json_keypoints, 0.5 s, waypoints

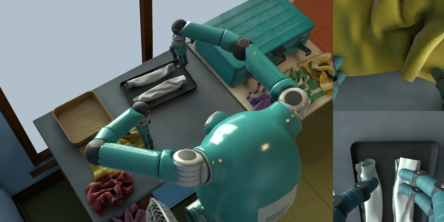R 614 -116 893, -3 0 -100, -100 1 3, 28, tips 0 -23 145, 12 22 146, -12 22 146. L 395 217 796, 0 1 -100, 100 -2 0, 125, tips 0 72 146, 12 -71 147, -12 -71 147. Base. Camera -393 620 2466, 43 -29 -85, -53 -85 2
{"right": {"points": [618.1, -116.2, 1012.6, 638.4, -116.8, 891.9, 590.3, -116.0, 893.4], "thumb": [0.0, -23.1, 145.2], "index": [11.5, 22.4, 146.3], "middle": [-11.5, 21.9, 146.4]}, "left": {"points": [395.6, 215.5, 915.8, 468.0, 214.8, 795.6, 322.8, 218.2, 795.9], "thumb": [0.0, 71.5, 145.8], "index": [11.5, -71.1, 146.5], "middle": [-11.5, -70.5, 146.5]}, "base": [0.0, 0.0, 0.000]}

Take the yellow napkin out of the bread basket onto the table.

{"right": {"points": [617.9, -116.5, 1013.1, 638.2, -117.0, 892.4, 590.2, -116.3, 893.9], "thumb": [0.0, -23.3, 145.1], "index": [11.5, 22.7, 146.2], "middle": [-11.5, 21.8, 146.5]}, "left": {"points": [395.0, 148.7, 913.9, 466.0, 148.4, 793.6, 323.0, 150.3, 794.1], "thumb": [0.0, 71.6, 145.7], "index": [11.5, -69.2, 147.3], "middle": [-11.5, -70.3, 146.7]}, "base": [-0.4, -0.2, 0.000]}
